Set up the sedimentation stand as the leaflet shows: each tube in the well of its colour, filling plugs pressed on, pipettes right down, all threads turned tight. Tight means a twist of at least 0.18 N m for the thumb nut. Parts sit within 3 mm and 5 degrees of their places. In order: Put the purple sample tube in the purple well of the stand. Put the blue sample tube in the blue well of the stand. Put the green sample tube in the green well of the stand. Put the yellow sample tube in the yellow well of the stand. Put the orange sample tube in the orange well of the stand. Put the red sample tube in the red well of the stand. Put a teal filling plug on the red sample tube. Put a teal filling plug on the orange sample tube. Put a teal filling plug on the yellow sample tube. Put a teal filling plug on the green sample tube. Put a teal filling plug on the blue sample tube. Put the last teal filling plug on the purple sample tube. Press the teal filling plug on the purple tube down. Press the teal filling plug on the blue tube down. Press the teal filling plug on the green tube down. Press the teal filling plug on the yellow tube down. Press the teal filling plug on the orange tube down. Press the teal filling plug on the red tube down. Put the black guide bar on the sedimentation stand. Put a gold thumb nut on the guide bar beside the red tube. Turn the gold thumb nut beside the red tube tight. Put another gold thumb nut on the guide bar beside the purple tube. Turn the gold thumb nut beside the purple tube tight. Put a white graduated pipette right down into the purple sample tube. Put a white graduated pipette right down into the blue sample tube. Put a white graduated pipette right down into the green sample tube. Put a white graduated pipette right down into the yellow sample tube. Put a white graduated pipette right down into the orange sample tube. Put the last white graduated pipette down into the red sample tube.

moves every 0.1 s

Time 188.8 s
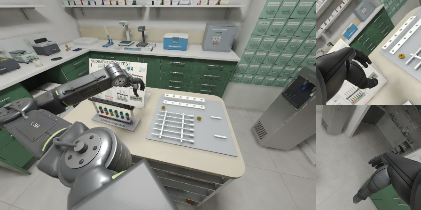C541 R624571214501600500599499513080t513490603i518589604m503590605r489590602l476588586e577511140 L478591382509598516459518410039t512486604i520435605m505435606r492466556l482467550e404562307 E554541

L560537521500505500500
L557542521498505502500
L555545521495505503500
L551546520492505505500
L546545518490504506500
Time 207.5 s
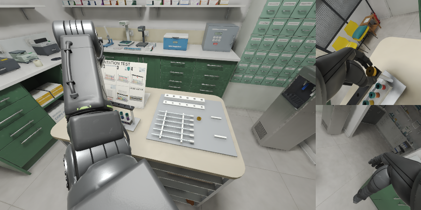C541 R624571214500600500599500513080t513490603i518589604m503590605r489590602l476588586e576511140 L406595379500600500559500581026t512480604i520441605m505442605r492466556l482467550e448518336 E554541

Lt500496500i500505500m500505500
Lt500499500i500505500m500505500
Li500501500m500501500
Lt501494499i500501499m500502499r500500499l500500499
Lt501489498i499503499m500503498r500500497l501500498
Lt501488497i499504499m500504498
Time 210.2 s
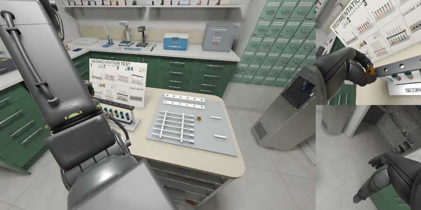C541 R624571214500600500599500513080t513490603i518589604m503590605r489590602l476588586e577511141 L407595380499600500500500400020t513477604i520445606m505445605r491465547l482465543e440499316 E554541

L499500498499567500500
L499500498499567500500t499490497i499506498
L498500498499567500500
L498500498500565499500
L499500498500560499500e478543516
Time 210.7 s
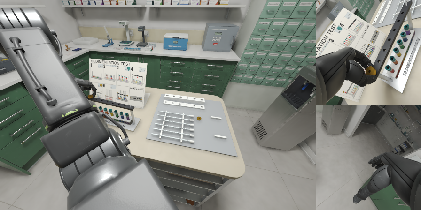C541 R624571214500600500599500513080t513490603i518589604m503590605r489590602l476588586e577511140 L406595379500600500420500440020t512477604i520445605m505445605r491465547l482465543e429512320 E554541

L499500498500550499500e480538510
L499500499500532500500
hold
L499499499
hold
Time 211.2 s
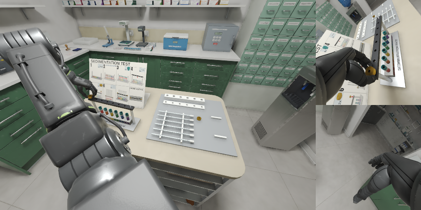C541 R624571214500600500599500513080t513490603i518589604m503590605r489590602l476588586e576511140 L406595379500600500404500472020t512477604i520445605m505444605r491465547l482465543e424521323 E554541

hold
L499499499500500500500
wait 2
Lt500494499i500503499m500504499
Lt500499500i500501500m500501500
Lt500501500i500499500m500499500
Lt500501500i500499500m500499500
Lt500502500i500498500m500498500
Lt500503500i500498500m500498500
Lt500504500i500496500m500496500
Li500497500
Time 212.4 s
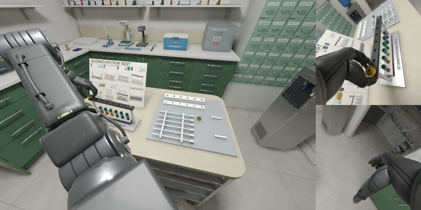C541 R624571214501600500599499513080t513490603i518589604m503590605r489590602l476588586e577511140 L406595379500600500404500472029t512481604i520440605m505440605r491465547l482465543e424521323 E554541

Lr500501502l500501502
Li500499500r500501503l500501504
L500499499500495500500t501501500
L500498499500482500500r500501505
L500498499500466500500l500500501
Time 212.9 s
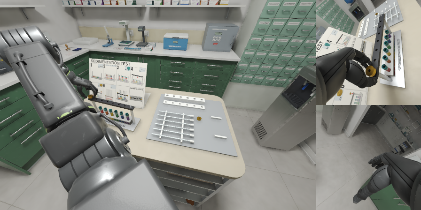C541 R624571214501600500599499513080t513490603i518589604m503590605r489590602l476588586e577511140 L406595379500600500407500462032t512483604i520439605m505438606r491466552l482466547e425520322 E554541

L501498498500449500500r500500504l500500501
L501498498500436500500r500500502l500500501
L501497498500427500500l501500501
L500498497500422500500r500500501l501500501
L500498497500420500500
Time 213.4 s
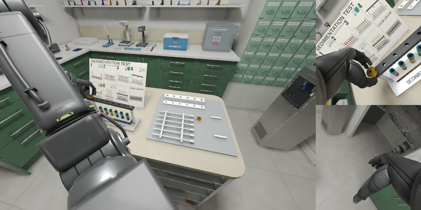C541 R624571214501600500599499513080t513490603i518589604m503590605r489590602l476588586e577511141 L406594380501600500473500404032t513483604i520439605m505438606r491466555l482467548e431505314 E554541

L500499496500422501500l500500501
L500499496500427501500
L501500496500439501500
L501500497500460500500
L500500498500479500500
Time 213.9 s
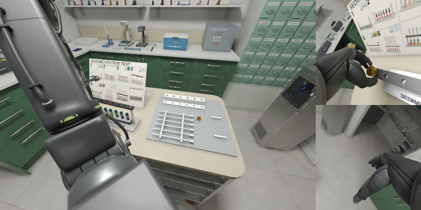C541 R624571214501600500599499513080t513490603i518589604m503590605r489590602l476588586e576511140 L406594379500600500554500416032t513483604i520439605m505438606r491466556l482467549e442497314 E554541

hold
hold
hold
hold
L500500500t500496501i500505500m500505500l501501501
L499501501
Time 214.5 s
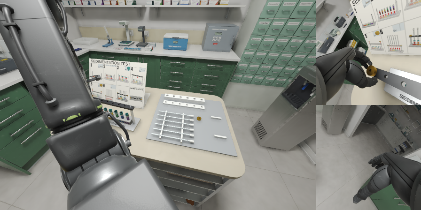C541 R624571214500600500599500513080t513490603i518589604m503590605r489590602l476588586e577511140 L406594379500600500557500418030t513482604i520440605m505439606r491466556l482467549e444497315 E554541

Lt500496500i500505500m500506500
Lt500494500i500506500m501506500
Lt500497499i500502499m500501499
L500499499500502500500t500493498i499503499m500502498r500500498l500500499
L500500499500510500500t501489497i499504498m500503498l500500498
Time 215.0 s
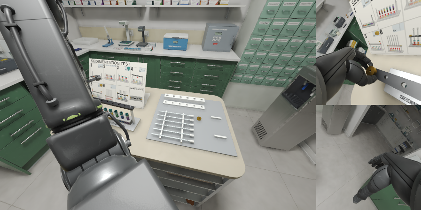C541 R624571214500600500599500513080t513490603i518589604m503590605r489590602l476588586e576511140 L406595379500600500556500417021t513478604i520444605m505445605r491466555l482467549e444497315 E554541

L500499499500522500500r500500497l501500498
L499499499500537500500i499506499m500504499l501500498
L499499499500549500500t501490497m500504499r500500498l501500498
L499499499500558500500t500489497r500500498l500500498
L499500499500563500500t500488497r500500498l500500498
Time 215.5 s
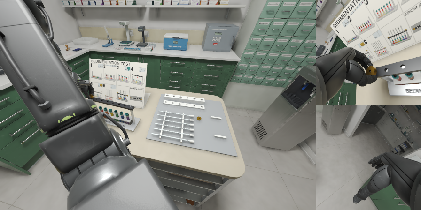C541 R624571214500600500599500513080t513490603i518589604m503590605r489590602l476588586e577511141 L406595380500600500503500400019t514478604i519445605m505446605r492467552l482467546e436499313 E554541

L499500498500565500500r500500498l500500498
L499500498500565500500t499488497r500500498
L499500498499565500500
L499500498499565500500r500499498l500499499
L499500498499561500500
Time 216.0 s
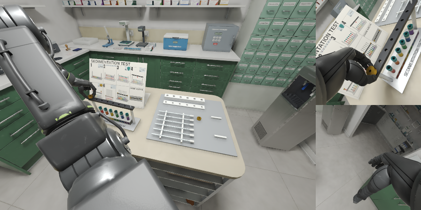C541 R624571214500600500599500513080t513490603i518589604m503590605r489590602l476588586e577511140 L406595380500600500423500436019t514477604i520445606m505446605r492466549l482467544e427511317 E554541

L499500498500554500500
L499500498500537500500
L499500498500521500500
Lt499490497m500505498r500499499l500499499
hold
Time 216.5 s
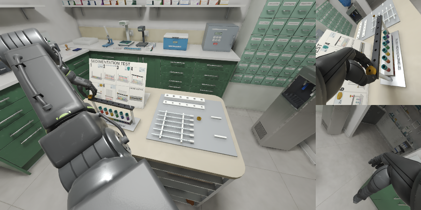C541 R624571214500600500599500513080t513490603i518589604m503590605r489590602l476588586e576511140 L406595379500600500404500472019t513476604i520444606m505445605r492465548l482466543e423522322 E554541

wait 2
Lt500493498i500505498m500504499r500499499
Lt500498500i500502500m500501500r500499500
Lt500501500i500499500m500499500r500501500
Lt500501500i499499500m500499500r500501500
Lt500502500i499498500m500498500
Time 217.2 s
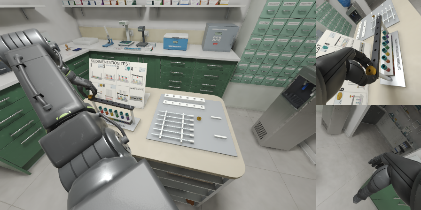C541 R624571214500600500599500513080t513490603i518589604m503590605r489590602l476588586e577511140 L406595379500600500404500472022t513477604i520442606m505443605r492465547l482465543e424522322 E554541

Lt500503500i500498500m500498500
L500499499t500505500i500495500m500496500r500500501l500500501
Lm500495500r500501503l501502502
Lt500503500i500498500m500497500l500501504
Lm500499500r500501505l500501503
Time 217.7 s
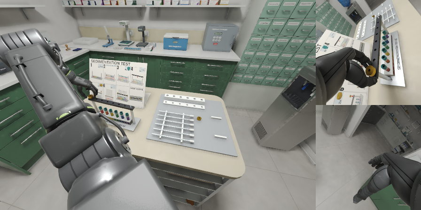C541 R624571214501600500599499513080t513490603i518589604m503590605r489590602l476588586e577511140 L406595379500600500404500472032t512482604i519438606m505437605r492466550l482467546e424522322 E554541

L500499499500498500500m500501500
L500498499500488500500r500500503l500500501
L500497499500474500500r500500503l500500501
L500497499500458500500r500500502l500500501
L500497498500445500500l501500503
